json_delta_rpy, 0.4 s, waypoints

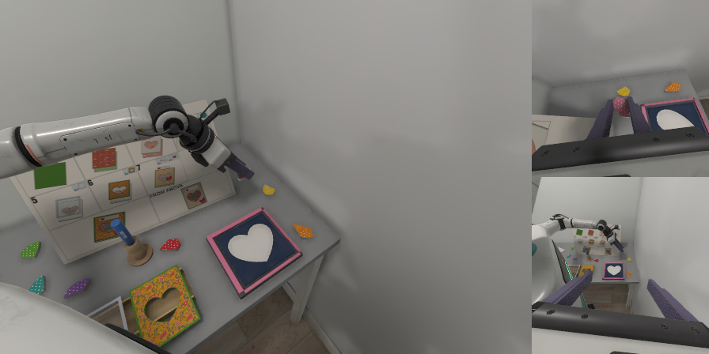R 247 -171 455, 46 67 -59, 77 -63 -11, 128. L 562 261 127, 49 -31 -82, -54 -84 -1, 33. Base. Head 22 44. Camera 146 31 553, 67 27 -69, 37 -93 0

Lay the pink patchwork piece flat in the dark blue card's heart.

{"right": {"position": {"x": 0.0, "y": -0.1, "z": 0.0}}, "left": {"position": {"x": -70.0, "y": -24.8, "z": -21.5}, "rotation": {"roll": -0.7, "pitch": -0.8, "yaw": -25.4}}}
